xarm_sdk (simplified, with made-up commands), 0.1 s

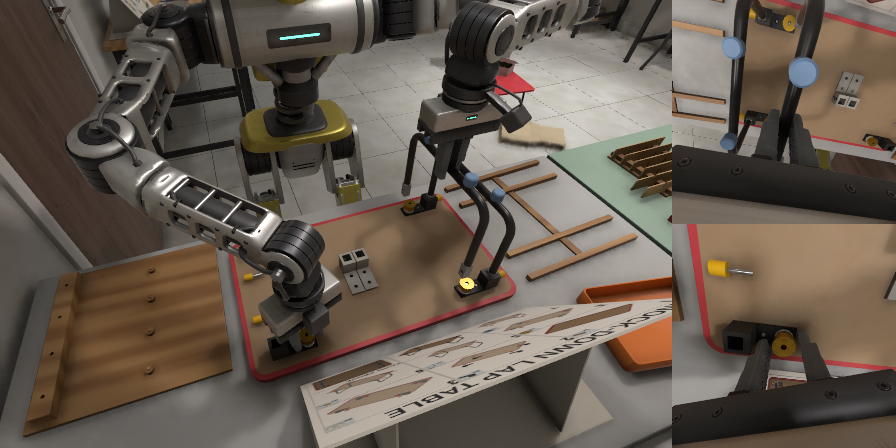R 525 -102 42, 0 0 -100, -41 91 0, 33. L 396 175 217, 0 0 -100, 6 -100 0, 13. Base. Camera 813 -124 591, -67 17 -72, 27 96 -2
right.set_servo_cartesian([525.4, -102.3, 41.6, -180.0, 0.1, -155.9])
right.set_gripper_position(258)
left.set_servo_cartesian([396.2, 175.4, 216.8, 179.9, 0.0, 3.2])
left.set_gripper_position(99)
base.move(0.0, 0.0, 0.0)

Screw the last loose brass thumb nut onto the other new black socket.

right.set_servo_cartesian([525.4, -102.7, 41.5, -179.9, 0.1, -153.4])
left.set_servo_cartesian([396.0, 175.4, 217.4, 179.9, 0.0, 3.2])
left.set_gripper_position(0)
